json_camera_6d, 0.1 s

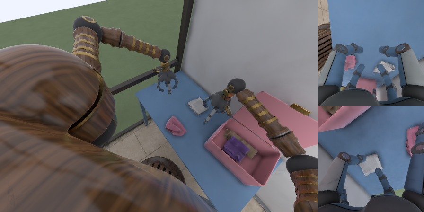R 388 22 851, -7 45 89, -83 -52 19, 46, tips 0 -33 179, 146 0 158, 0 32 179, -146 0 157. L 75 -143 945, 15 64 76, -17 -74 66, 70, tips 0 45 179, 44 0 179, 0 -44 179, -44 0 179. Base. Head 35 58. Camera 1687, 0 -53 -85
{"right": {"position": [0.388, 0.022, 0.851], "rotation": [-0.547, 0.730, -0.410, -0.834, -0.516, 0.195], "gripper": 0.046, "thumb": [0.000, -0.033, 0.179], "index": [0.146, 0.000, 0.158], "middle": [0.000, 0.032, 0.179], "ring": [-0.146, 0.000, 0.157]}, "left": {"position": [0.075, -0.143, 0.945], "rotation": [-0.975, 0.220, 0.001, -0.166, -0.737, 0.655], "gripper": 0.070, "thumb": [0.000, 0.045, 0.179], "index": [0.044, 0.000, 0.179], "middle": [0.000, -0.044, 0.179], "ring": [-0.044, 0.000, 0.179]}, "base": [0.000, 0.000, 0.000], "head": [0.612, 1.012]}

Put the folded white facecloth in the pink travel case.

{"right": {"position": [0.389, 0.013, 0.880], "rotation": [-0.652, 0.661, -0.371, -0.753, -0.619, 0.223], "gripper": 0.046, "thumb": [0.000, -0.033, 0.179], "index": [0.146, 0.000, 0.158], "middle": [0.000, 0.032, 0.179], "ring": [-0.146, 0.000, 0.157]}, "left": {"position": [0.074, -0.143, 0.945], "rotation": [-0.975, 0.220, 0.001, -0.166, -0.737, 0.655], "gripper": 0.070, "thumb": [0.000, 0.045, 0.179], "index": [0.045, 0.000, 0.179], "middle": [0.000, -0.045, 0.179], "ring": [-0.045, 0.000, 0.179]}, "base": [0.000, 0.000, 0.000], "head": [0.611, 1.012]}
